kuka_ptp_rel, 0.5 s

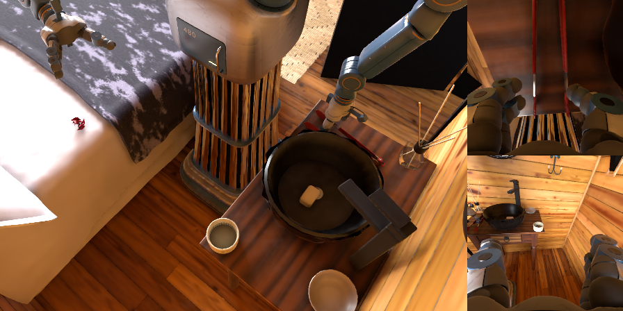R joints 30 51 4 105 62 60 -71, 467 -125 352, 21 94 -27, 98 -20 6, 115, tips 0 -72 116, 15 70 117, -15 70 117. L joints 99 63 9 122 13 -26 67, 29 413 52, 0 1 -100, 100 -6 0, 58, tips 0 41 115, 15 -40 117, -15 -40 117. Torso joints 465. Camera 742 565 978, -39 -31 -87, -62 79 0

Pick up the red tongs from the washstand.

L: PTP_REL {A1 -1.04, A2 0.78, A3 -0.56, A4 -3.42, A5 0.91, A6 2.56, A7 -0.30}
L: GRIP(58.2)
